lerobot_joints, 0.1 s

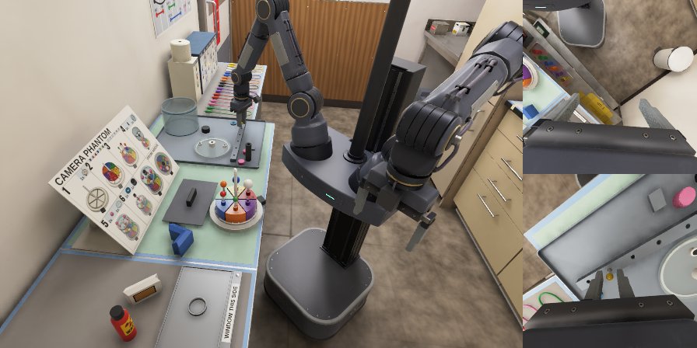R joints 67 13 -15 120 1 28 -11, 112 -525 54, 0 0 -100, 95 31 0, 25. L joints -17 5 -23 94 -18 80 -3, 397 322 308, 0 0 -100, 0 100 0, 110. Torso joints 575. Base. Camera 854 459 758, -52 -58 -63, -76 64 4
{"right_j1.pos": 66.8, "right_j2.pos": 12.7, "right_j3.pos": -15.4, "right_j4.pos": 119.8, "right_j5.pos": 1.3, "right_j6.pos": 28.0, "right_j7.pos": -10.6, "right_grip.pos": 23, "left_j1.pos": -17.4, "left_j2.pos": 5.2, "left_j3.pos": -23.2, "left_j4.pos": 93.8, "left_j5.pos": -18.2, "left_j6.pos": 80.0, "left_j7.pos": -2.7, "left_grip.pos": 100, "t1.pos": 575.1, "forward.pos": 0.0, "left.pos": 0.0, "turn_left.pos": 0.0}

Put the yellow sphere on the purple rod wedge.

{"right_j1.pos": 66.7, "right_j2.pos": 12.6, "right_j3.pos": -15.5, "right_j4.pos": 119.6, "right_j5.pos": 1.2, "right_j6.pos": 28.3, "right_j7.pos": -10.4, "right_grip.pos": 0, "left_j1.pos": -17.4, "left_j2.pos": 5.2, "left_j3.pos": -23.2, "left_j4.pos": 93.8, "left_j5.pos": -18.3, "left_j6.pos": 80.0, "left_j7.pos": -2.7, "left_grip.pos": 100, "t1.pos": 575.1, "forward.pos": 0.0, "left.pos": 0.0, "turn_left.pos": 0.0}
